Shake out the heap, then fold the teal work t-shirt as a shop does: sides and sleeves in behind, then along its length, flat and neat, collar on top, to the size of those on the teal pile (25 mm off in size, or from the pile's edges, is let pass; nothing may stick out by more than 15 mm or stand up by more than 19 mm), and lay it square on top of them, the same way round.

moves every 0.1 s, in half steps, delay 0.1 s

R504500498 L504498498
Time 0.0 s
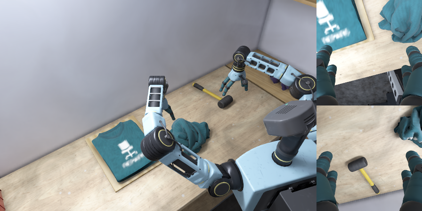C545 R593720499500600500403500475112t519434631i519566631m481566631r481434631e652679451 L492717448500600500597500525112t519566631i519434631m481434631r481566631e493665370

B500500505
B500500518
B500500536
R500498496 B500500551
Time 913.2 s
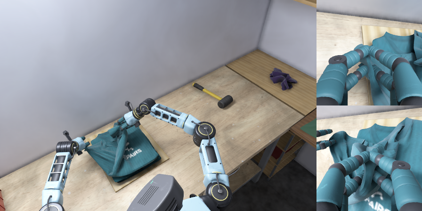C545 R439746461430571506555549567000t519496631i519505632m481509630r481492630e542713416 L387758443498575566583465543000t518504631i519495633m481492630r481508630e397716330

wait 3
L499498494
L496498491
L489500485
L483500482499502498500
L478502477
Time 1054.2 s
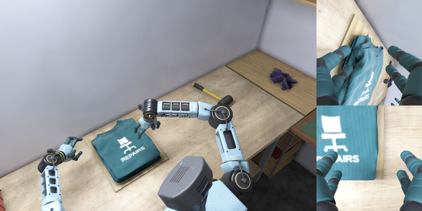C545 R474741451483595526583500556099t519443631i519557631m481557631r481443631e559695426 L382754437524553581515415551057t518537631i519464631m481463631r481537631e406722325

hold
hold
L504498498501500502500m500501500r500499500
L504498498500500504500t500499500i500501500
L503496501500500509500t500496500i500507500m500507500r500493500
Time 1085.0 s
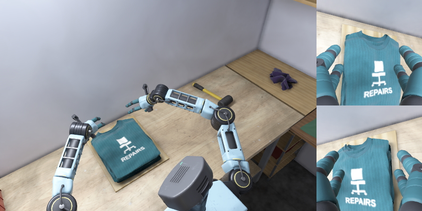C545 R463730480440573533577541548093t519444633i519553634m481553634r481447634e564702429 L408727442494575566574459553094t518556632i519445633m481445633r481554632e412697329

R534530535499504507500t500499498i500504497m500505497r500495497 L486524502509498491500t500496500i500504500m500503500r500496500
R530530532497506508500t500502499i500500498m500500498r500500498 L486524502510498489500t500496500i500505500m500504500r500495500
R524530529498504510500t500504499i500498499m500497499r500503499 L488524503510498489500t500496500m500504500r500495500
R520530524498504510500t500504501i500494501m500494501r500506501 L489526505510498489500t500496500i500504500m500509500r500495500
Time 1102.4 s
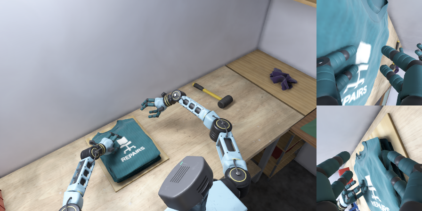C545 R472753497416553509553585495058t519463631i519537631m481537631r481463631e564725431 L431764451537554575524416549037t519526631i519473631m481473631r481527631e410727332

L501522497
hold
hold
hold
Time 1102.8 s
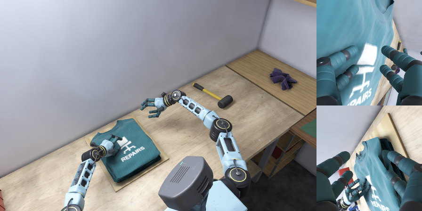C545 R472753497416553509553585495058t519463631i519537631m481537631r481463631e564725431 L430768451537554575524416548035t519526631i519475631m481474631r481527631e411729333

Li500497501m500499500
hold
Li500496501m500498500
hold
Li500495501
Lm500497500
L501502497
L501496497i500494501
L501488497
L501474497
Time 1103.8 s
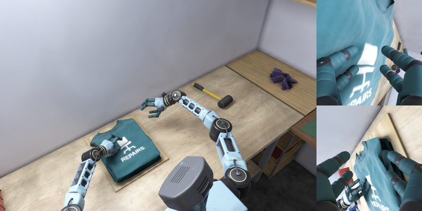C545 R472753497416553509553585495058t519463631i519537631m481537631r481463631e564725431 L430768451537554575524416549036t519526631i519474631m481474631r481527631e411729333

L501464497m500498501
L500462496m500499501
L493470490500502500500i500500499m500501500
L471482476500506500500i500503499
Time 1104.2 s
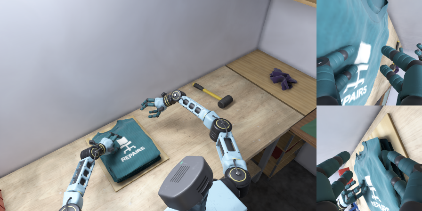C545 R472753497416553509553585495058t519463631i519537631m481537631r481463631e564725431 L430763451537554575524416549040t519526631i519470632m481472631r481527631e410726332

L449490460500510500500
L435496450499512498500
L440498451500514500500
L459506464
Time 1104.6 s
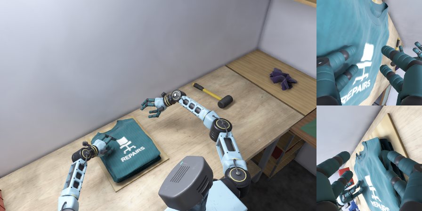C545 R472753497416553508553585495058t519463631i519537631m481537631r481463631e564725431 L422762445541555573526416548038t519526631i519473631m481473631r481527631e408727328

L480514481
L495526494
L499532498
L501532497
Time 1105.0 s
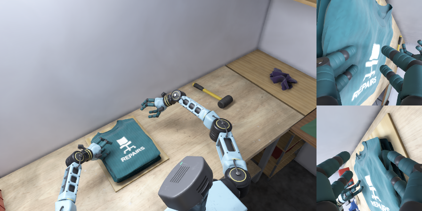C545 R472753497416553509553585495058t519463631i519537631m481537631r481463631e564725431 L418764442544554572528416547037t519526631i519473631m481473631r481527631e407729326

L501526497
L501516497
L501510497
hold
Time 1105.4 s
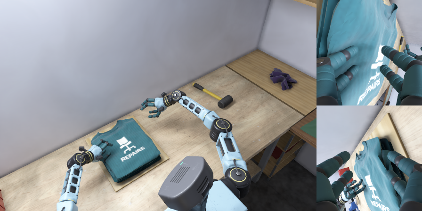C545 R472753497416553509553585495058t519463631i519537631m481537631r481463631e564725431 L418768442544554572528416547035t519526631i519476630m481475631r481527631e408731327

Li500497501m500497501
Li500496501
Lm500496501
Li500495502m500495501
Li500494502
Lm500494501
Li500494501
L502500499i500494501m500494501
L502494499m500494501
L502484499i500493501m500494501
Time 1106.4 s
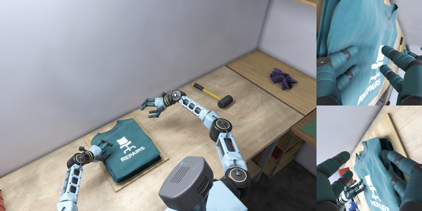C545 R472753497416553509553585495058t519463631i519537631m481537631r481463631e564725431 L418768442543555572528416547035t519526631i519475631m481475631r481527631e408731327

L501470497m500494501
L501464497i500495500
L502466495500502500500m500497500
L511476482500504500500i500500499m500501500e494488492
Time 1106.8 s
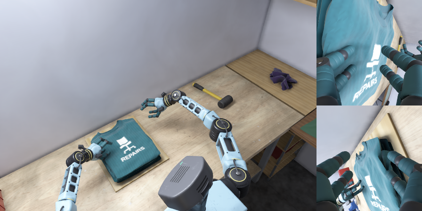C545 R472753497416553508553585495058t519463631i519537631m481537631r481463631e564725431 L418764442543555572528416547041t519526631i519469632m481469632r481527631e407730326

L524486461502508499500i500503499m500504499e485488472
L535494447502512499500i500504499e482494456
L536498439502514499500
L530504451500512500500
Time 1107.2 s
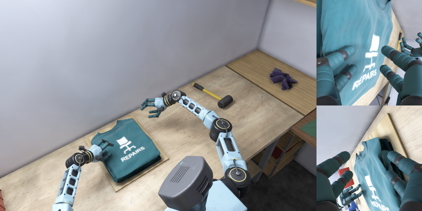C545 R472753497416553508553585495058t519463631i519537631m481537631r481463631e564725431 L422761436547554570530416545039t519526631i519471631m481472631r481527631e405727322

L519512469
L511522486
L505530496499502498500
L502532499
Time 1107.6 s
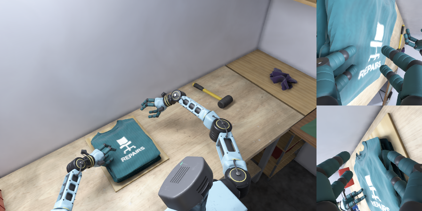C545 R472753497416553508553585495058t519463631i519537631m481537631r481463631e564725431 L425764431549554568532416544038t519526631i519473631m481473631r481527631e403728317

L501530497
L501522497
Li500500501
Li500498501
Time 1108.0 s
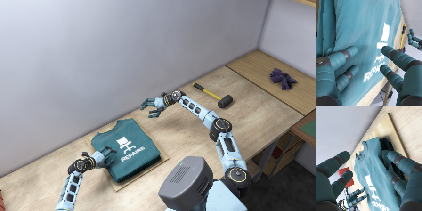C545 R472753497416553509553585495058t519463631i519537631m481537631r481463631e564725431 L425768431550554568532416544034t519526631i519476630m481475631r481527631e404731317

hold
Li500495502m500497501
Li500494502m500496501
hold
Li500493501m500495501
Li500493501
Li500492501m500494501
Li500492501
L504500498i500492501m500494501
L502492499t500501500i500491501m500493501
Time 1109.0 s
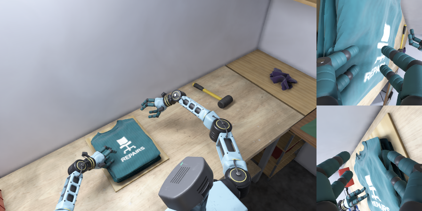C545 R472753497416553509553585495058t519463631i519537631m481537631r481463631e564725431 L425768431550554568532416544035t519526631i519475631m481475631r481527631e404731317

L501480497i500491501
L501466497i500491501m500493501r500501500
L497456495i500492501
L495454494t500502500i500493500m500496500r500502500
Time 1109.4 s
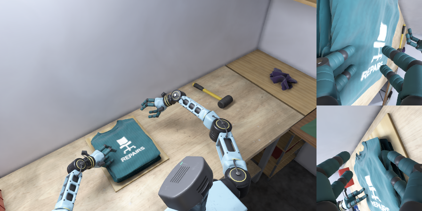C545 R472753497416553508553585495058t519463631i519537631m481537631r481463631e564725431 L425765431550554568532416544042t519527631i519469632m481469632r481527631e403729317

L492460493500496500500i500498500m500501499
L489468494500492500500t500503500i500502499r500503500
L479476497502486499500i500504499
L469482499502482499500t500503500i500502500m500499500r500503500
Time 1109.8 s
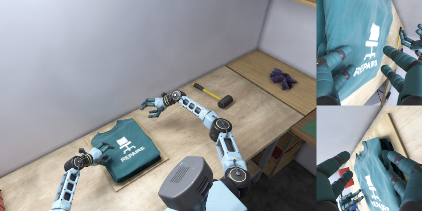C545 R472753497416553509553585495058t519463631i519537631m481537631r481463631e564725431 L423758430548554569530416545047t519530631i519466631m481469631r481529631e403727316

L453484502502480499500i500501500m500499500
L441484505500480500500t500503500i500499500m500497500r500504500
L425486508501478502500m500498500r500503500
L414488513501478502500t500503500i500497500m500497500r500504500
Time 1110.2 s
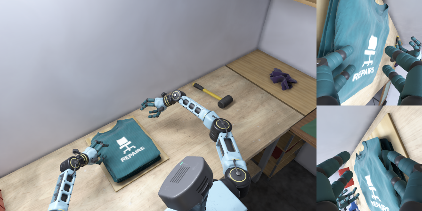C545 R472753497416553509553585495058t519463631i519537631m481537631r481463631e564725431 L415756431540554574525416548049t519533631i519467631m481468631r481532631e402725314

L402490516503478501500
L396492517502480499500t500503500i500497500m500497500r500503500
L391494517502480499500
L396494517500480500500t500502500i500498500m500498500r500502500
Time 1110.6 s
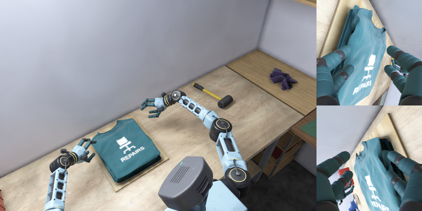C545 R472753497416553509553585495058t519463631i519537631m481537631r481463631e564725431 L398754435531553579519415550054t519535631i519465631m481465631r481535631e403725317

L414498513501484502500m500498500
L438498509501488502500
L467498504
hold
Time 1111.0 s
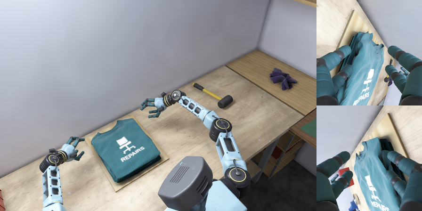C545 R472753497416553509553585495058t519463631i519537631m481537631r481463631e564725431 L384754437525553581515415551057t519537631i519464631m481463631r481536631e405725323

hold
L501498497
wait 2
Ri500501500m500501500 L503498497501500502500i500499500r500501500
R501498497504500498500t500499500i500502500r500499500 L503498497500500504500t500502500i500498500m500499500r500502500
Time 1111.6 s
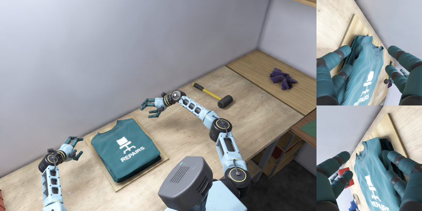C545 R472753497416553509553585495058t519463631i519537631m481537631r481463631e564725431 L383754438524553581515415551057t519537631i519464631m481463631r481537631e406725325

R501498497507500497500 L503498497499502507500
R502496495510498493500t500498500i500503500m500503500r500497500 L504496498499502512500t500503500i500497500m500497500r500503500
R502494495514498492500 L504496498499504516500
R502492495517496490500t500497500i500503500m500504500r500496500 L505494497497504521500t500503500i500497500m500496500r500503500
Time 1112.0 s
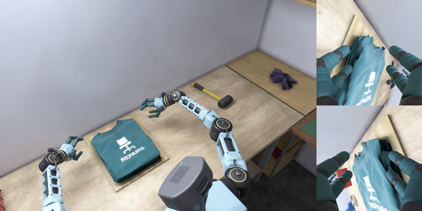C545 R472753497417555510555583499061t519461631i519539631m481538631r481462631e565724431 L383754438522554581519416551061t519539631i519461631m481462631r481539631e406725324

R501490493521496488500 L505490496496504524500
R503486492525496487500t500496500i500504500m500504500r500496500 L506486495496504524500t500503500i500496500m500496500r500504500
R502484490525496487500 L506484495495504527500r500503500
R501480488525494487500t500496500i500504500m500504500r500496500 L508482494495506527500t500503500i500496500m500496500r500504500
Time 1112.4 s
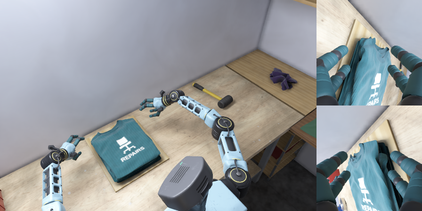C545 R472752497421559515561579510068t519458631i519542631m481542631r481458631e567722431 L383753438516559579531421552067t519542631i519458631m481458631r481542631e405722323

R501480488525494487500 L511480495495506528500e499472498
R500478487524494485500t500496500i500504500m500504500r500496500 L511478495495506527500t500504500i500496500m500497500r500504500
R500476487524496485500 L511476495496504526500
R500476487525496487500t500497500i500504500m500504500r500496500 L512476492495504527500t500504500i500496500m500496500r500504500
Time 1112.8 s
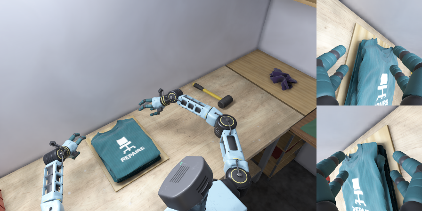C545 R472749495425563522567571522075t519454631i519545631m481546631r481454631e569719431 L384750437509563577545428553074t519545631i519455631m481455631r481545631e404718321

R500474485525496487500t500498500 L513474494495506528500m500497500
R500474485525494487500t500497500i500504500m500504500r500496500e502472499 L515474493495506528500t500503500i500496500m500496500r500504500
R499472483524494485500e499470498 L515470495496506526500
R499470483524494485500t500496500i500505500m500504500r500496500e500468496 L515472495496506526500t500504500i500496500m500496500r500504500
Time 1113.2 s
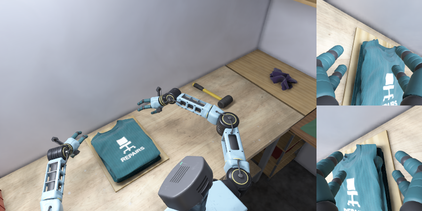C545 R471745493430565529571562533082t519451631i519549631m481549631r481451631e571715431 L386746436501565576558438553082t519549631i519451631m481451631r481549631e404713320

R498470481522494486500 L515472495494506525500t500503500
R494470478517494485500t500495500i500505500m500505500r500495500 L517470494494506525500t500505500i500495500m500495500r500505500
R490466474511494486500t500496500i500504500 L525466497491506519500
R482464466508494488500t500495500i500505500m500506500r500494500 L531464501490506516500t500506500i500494500m500494500r500506500
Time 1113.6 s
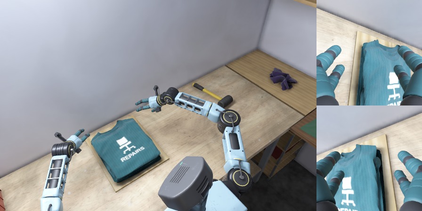C545 R471740491435568534575551543091t519446631i519554631m481553631r481447631e571709430 L388741436494567574568448553090t519553631i519447631m481447631r481553631e404709319

R472460458503494488500t500496500i500504500 L543458507488506512500
R464456450503496488500t500495500i500506500m500506500r500494500 L552456512485506511500t500506500i500494500m500493500r500506500
R456452443502496486500t500496500 L562452516484506509500
R452450438503496488500t500495500i500505500m500505500r500495500 L570448518484506509500t500505500i500494500m500494500r500506500
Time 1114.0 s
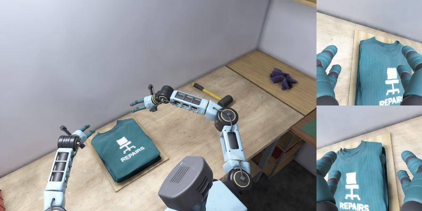C545 R466734484439571534577544546103t519440631i519560631m481560631r481440631e568705429 L395735437491572569573458554103t519560631i519441631m481441631r481559631e406705322

R448450436501494488500i500504500m500504500r500496500 L575448519486506508500
R448452436501494488500t500496500i500504500m500504500r500496500 L575450519488506508500t500504500i500496500m500496500r500504500
R456456443502494490500 L565456516490504507500t500502500
R463464453503496492500t500498500i500502500m500502500r500498500 L555462514492504506500t500502500i500498500r500502500
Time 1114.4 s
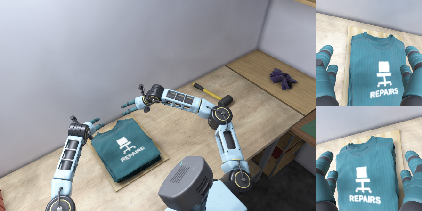C545 R457726474443575533579538549112t519435631i519565631m481565631r481435631e559699427 L407727440490577563577466554112t519565631i519435631m481435631r481565631e411698329

R474472463502498495500 L540472510494502505500e528476527
R482482475 L527480505
L514490502
L506496499
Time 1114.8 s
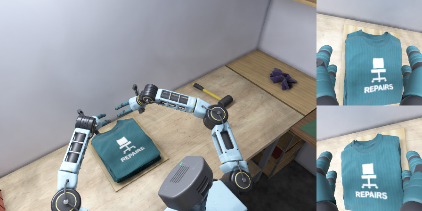C545 R453722469445577533579535550112t519434631i519566631m481566631r481434631e554695425 L413722442488578561578469554112t519566631i519434631m481434631r481566631e416694333

L504498498
R501498497
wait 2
L498500496t500499500i500501500r500499500
L497502497m500501500
L492506497t500495501i500507502m500507502r500493502
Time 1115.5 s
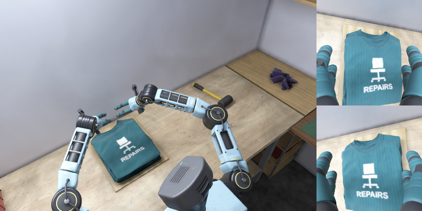C545 R452721468445577533579535550112t519434631i519566631m481566631r481434631e553695425 L414722442488578561578470554112t519566631i519434631m481434631r481566631e416694333

L489508496502500499500t500496500i500503500m500504500r500497500
L484512494504498498500t500494502i500510503m500510503r500490503
L480516494505498497500t500498499i500502499m500502499r500498499
L475522494506498495500t500498499i500502499m500501499r500498499
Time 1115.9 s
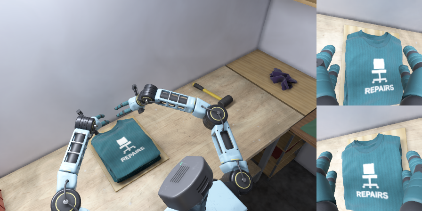C545 R452721468445577533579535550112t519434631i519566631m481566631r481434631e553695425 L412723442489578562578469554106t519561632i519439632m481440632r481561632e415694332

L472524495506498495500t500499499m500500498r500500498
L470528496506496495500t500496500i500502499m500502499r500498499
L468532497508496494500t500496500i500503499m500503499r500497499
L471534498508496494500t500496500i500504500m500504500r500496500
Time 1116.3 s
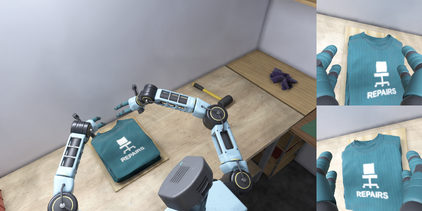C545 R452721468445577533579535550112t519434631i519566631m481566631r481434631e553695425 L407727442490576564576465554101t519559631i519442632m481442631r481558631e413697330

L471534498510496493500t500491500i500509500m500510500r500490500
L474536501510496493500t500497500i500506501m500507501r500494501
L477536502510496493500t500489501i500517501m500517501r500483501
L479536503511496495500t500496500i500507500m500504500r500496500
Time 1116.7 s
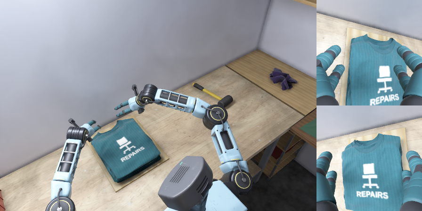C545 R452721468445577533579535550112t519434631i519566631m481566631r481434631e553695425 L402733442491573568574459554086t519551631i519449632m481450631r481551631e410702328

L485534505511496495500t500491499i500509499m500507499r500492499
L487534506511494495500t500493499i500501499m500502499r500498499
L490534507509494491500t500492499i500503499m500503499r500497499
L493536508509494485500t500495500i500504500m500504500r500496500
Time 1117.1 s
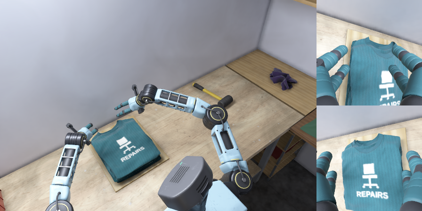C545 R452721468445577533579535550112t519434631i519566631m481566631r481434631e553695425 L399739444492569572571453553067t519542631i519459632m481458631r481542631e408706327

L494534511508496479500t500495500m500505500r500495500
L500536515506494471500t500496500i500505500m500505500r500495500
L507534521506494464500t500495500i500505500m500505500r500495500
L515536524506494460500i500505500m500505500r500495500
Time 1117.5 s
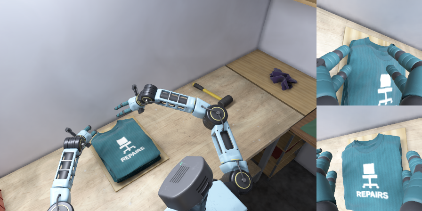C545 R452721468445577533579535550112t519434631i519566631m481566631r481434631e553695425 L397745446497567574563444553057t519535631i519462631m481462631r481538631e408710328

L519534527508494459500t500496500i500505500m500505500r500495500
L524534529508494459500i500505500m500505500r500495500
L524534529507494457500t500495499i500507499m500507499r500493499
L523534527505494458500t500497500i500504500m500504500r500496500
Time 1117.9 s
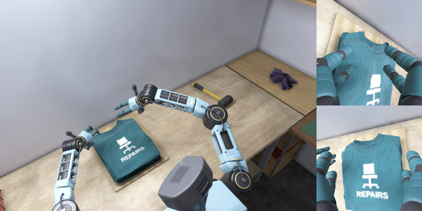C545 R452721468445577533579535550112t519434631i519566631m481566631r481434631e553695425 L400751450510564576546429553047t519531631i519468631m481468631r481532631e410717333

L522534523506494460500t500494499i500510498m500510498r500490498
L516532517505494463500t500498500i500502500m500502500r500498500
L511532510506494469500t500494499i500510498m500509498r500491498
L509530505503496479500t500501501i500498501m500498501r500502501
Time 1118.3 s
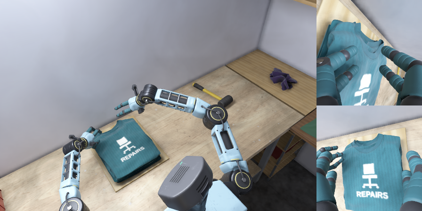C545 R452721468445577533579535550112t519434631i519566631m481566631r481434631e553695425 L404757455522558578526419553034t519526630i519475630m481475630r481525630e414724338

L504532500
L504532500
L504532500
L504532500i500499500
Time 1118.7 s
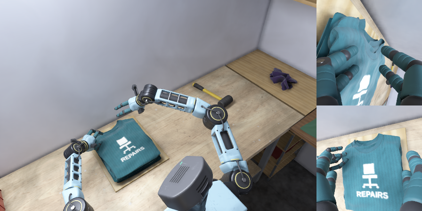C545 R452721468445577533579535550112t519434631i519566631m481566631r481434631e553695425 L405762456527555579518416552035t519526631i519474631m481474631r481526631e415728339

L504530498
L504524498
L503520497
hold
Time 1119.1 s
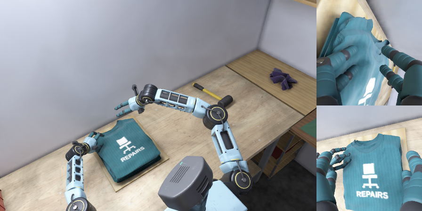C545 R452721468445577533579535550112t519434631i519566631m481566631r481434631e553695425 L405767456527555579518416552036t519526631i519474631m481475631r481526631e417731340

L502508499m500497501
Li500497500m500495501
Lm500493501
Li500495501
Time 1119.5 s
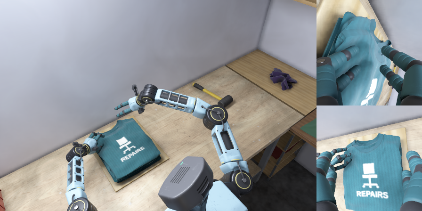C545 R452721468445577533579535550112t519434631i519566631m481566631r481434631e553695425 L405769456526555579518416552034t519526631i519476630m481478630r481526631e417731341

Lm500492501
Li500494501m500491502
Li500494501m500490502
hold
Li500494501m500490502
Lm500489502
Li500494502
Li500493502m500489502
Lm500488501
hold
Lm500488501
Li500494500
Lm500488501
hold
